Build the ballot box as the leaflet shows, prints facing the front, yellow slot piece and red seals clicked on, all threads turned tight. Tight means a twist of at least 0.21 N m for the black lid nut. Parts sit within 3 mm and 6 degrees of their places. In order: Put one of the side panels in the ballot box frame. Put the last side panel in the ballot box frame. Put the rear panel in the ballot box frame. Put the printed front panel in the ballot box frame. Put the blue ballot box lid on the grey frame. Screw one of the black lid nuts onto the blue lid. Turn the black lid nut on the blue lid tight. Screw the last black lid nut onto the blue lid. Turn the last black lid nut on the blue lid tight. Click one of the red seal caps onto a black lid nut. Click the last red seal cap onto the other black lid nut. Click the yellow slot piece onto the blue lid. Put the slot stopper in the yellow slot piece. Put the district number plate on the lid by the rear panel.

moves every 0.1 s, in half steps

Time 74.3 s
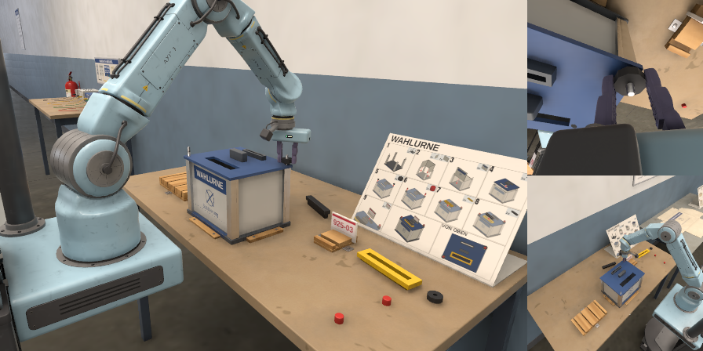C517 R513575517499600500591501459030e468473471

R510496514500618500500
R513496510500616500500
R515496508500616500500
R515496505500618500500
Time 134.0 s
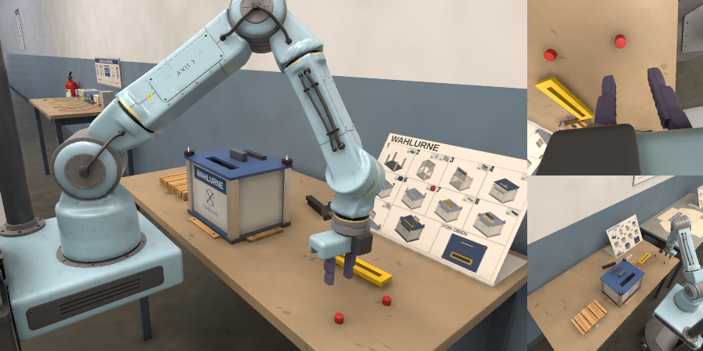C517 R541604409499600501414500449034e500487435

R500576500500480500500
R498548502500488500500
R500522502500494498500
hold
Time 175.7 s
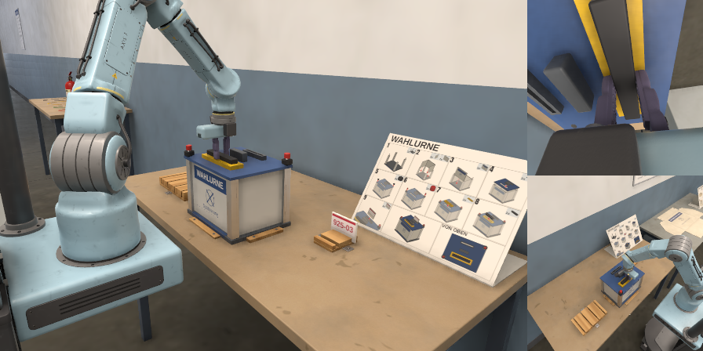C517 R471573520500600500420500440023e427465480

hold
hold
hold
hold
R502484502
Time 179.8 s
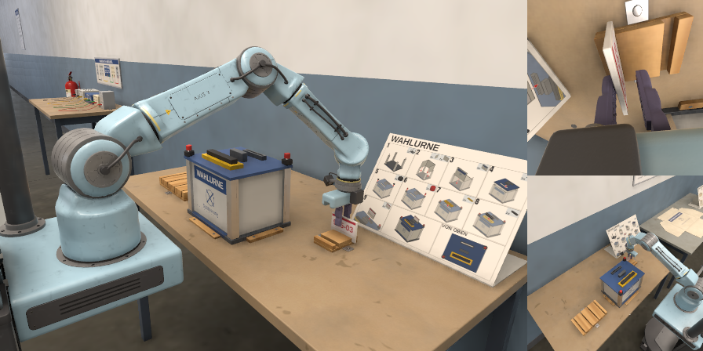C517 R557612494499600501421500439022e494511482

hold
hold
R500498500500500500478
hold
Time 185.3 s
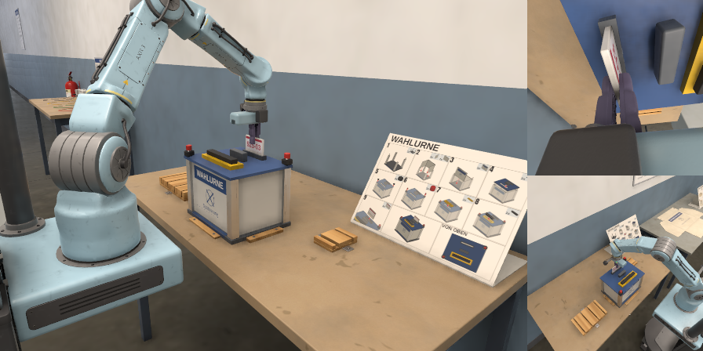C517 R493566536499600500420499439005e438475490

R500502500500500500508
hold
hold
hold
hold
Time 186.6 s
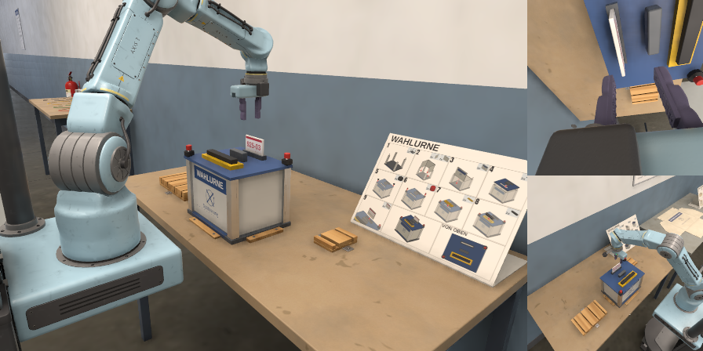C517 R494546537499600500421499439040e437470484

R500486502
hold
hold
hold
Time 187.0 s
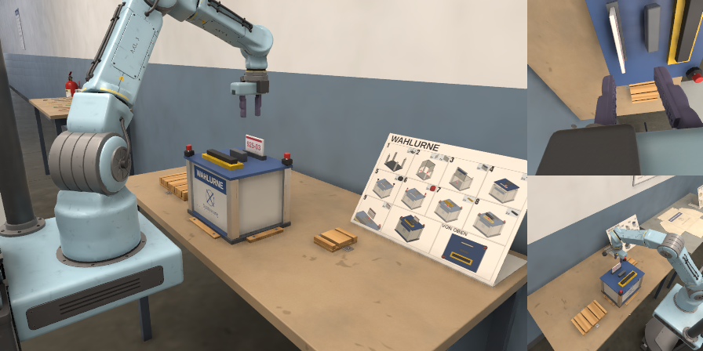C517 R494545537499600500421499439040e437469484

hold
hold
hold
hold
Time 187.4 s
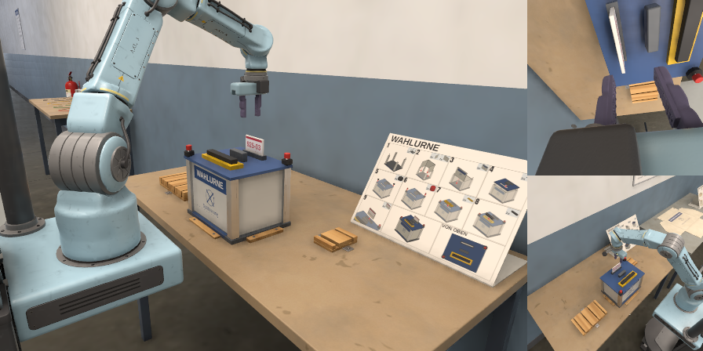C517 R494545537499600500421499439040e437469484

done
